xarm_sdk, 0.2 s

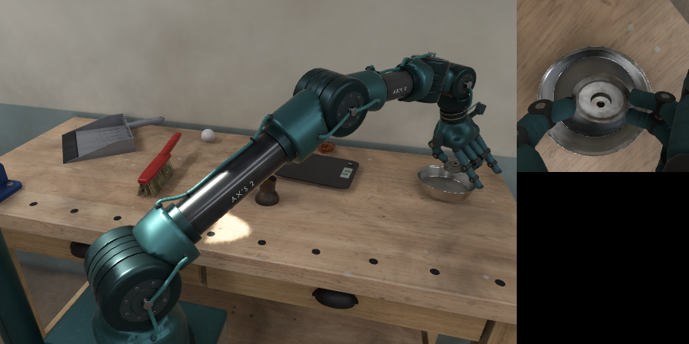R 625 -586 82, 20 -28 -94, -70 -71 7, 49, tips 0 -36 132, 35 87 141, 12 31 131, -12 30 130, -35 87 141. Camera -395 -315 562, 85 22 -48, 25 -97 0
arm.set_servo_cartesian([624.8, -586.3, 81.6, 176.0, -19.7, -43.5])
arm.set_gripper_position(328)
arm.move_thumb(0.0, -36.2, 131.7)
arm.move_index(34.5, 87.1, 141.2)
arm.move_middle(11.5, 31.3, 131.0)
arm.move_ring(-11.5, 30.0, 130.5)
arm.move_little(-34.5, 87.1, 141.2)

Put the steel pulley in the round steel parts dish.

arm.set_servo_cartesian([623.9, -583.4, 73.6, 176.0, -19.7, -43.5])
arm.set_gripper_position(229)
arm.move_thumb(0.0, -32.1, 131.0)
arm.move_index(34.5, 91.1, 138.3)
arm.move_middle(11.5, 27.1, 129.8)
arm.move_ring(-11.5, 28.9, 130.3)
arm.move_little(-34.5, 91.1, 138.3)
